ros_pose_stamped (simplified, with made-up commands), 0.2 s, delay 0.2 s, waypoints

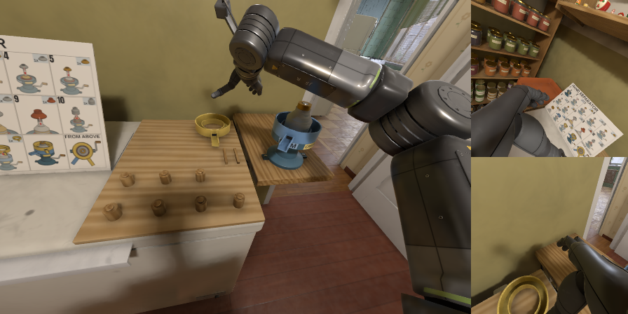R 708 -201 166, 51 30 -80, 51 -86 0, 96, tips 15 -37 106, 21 130 107, 4 131 108, -13 131 105, -30 123 85. L 258 345 423, 82 -35 -46, -40 -92 -1, 96, tips 15 12 123, 21 -106 124, 4 -106 125, -13 -107 122, -28 -104 102. Base. Head -20 24. Camera 229 -31 330, 70 -31 -64, -33 -94 10
right_pose: {position: {x: 0.7083, y: -0.2013, z: 0.1658}, orientation: {x: -0.916, y: -0.251, z: -0.303, w: 0.083}}
right_gripper: {position: 0.0960}
right_thumb: {thumb_x: 0.0152, thumb_y: -0.0367, thumb_z: 0.1056}
right_index: {index_x: 0.0211, index_y: 0.1298, index_z: 0.1067}
right_middle: {middle_x: 0.0040, middle_y: 0.1305, middle_z: 0.1080}
right_ring: {ring_x: -0.0125, ring_y: 0.1309, ring_z: 0.1047}
right_little: {little_x: -0.0302, little_y: 0.1235, little_z: 0.0853}
left_pose: {position: {x: 0.2584, y: 0.3451, z: 0.4227}, orientation: {x: 0.837, y: -0.176, z: 0.509, w: 0.101}}
left_gripper: {position: 0.0960}
left_thumb: {thumb_x: 0.0150, thumb_y: 0.0120, thumb_z: 0.1231}
left_index: {index_x: 0.0211, index_y: -0.1056, index_z: 0.1242}
left_middle: {middle_x: 0.0040, middle_y: -0.1062, middle_z: 0.1253}
left_ring: {ring_x: -0.0126, ring_y: -0.1069, ring_z: 0.1215}
left_little: {little_x: -0.0282, little_y: -0.1044, little_z: 0.1022}
base: {forward: 0.0000, left: 0.0000, turn_left: 0.000}
head: {pan: -0.349, tilt: 0.419}

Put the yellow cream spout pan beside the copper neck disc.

right_pose: {position: {x: 0.7552, y: -0.1563, z: 0.1085}, orientation: {x: -0.916, y: -0.245, z: -0.306, w: 0.081}}
right_thumb: {thumb_x: 0.0153, thumb_y: -0.0367, thumb_z: 0.1055}
right_index: {index_x: 0.0216, index_y: 0.1306, index_z: 0.1064}
right_middle: {middle_x: 0.0041, middle_y: 0.1304, middle_z: 0.1077}
right_ring: {ring_x: -0.0125, ring_y: 0.1311, ring_z: 0.1046}
right_little: {little_x: -0.0306, little_y: 0.1251, little_z: 0.0829}
left_pose: {position: {x: 0.2579, y: 0.3444, z: 0.4230}, orientation: {x: 0.836, y: -0.177, z: 0.509, w: 0.101}}
base: {forward: -0.0002, left: 0.0001, turn_left: 0.000}
head: {pan: -0.345, tilt: 0.420}
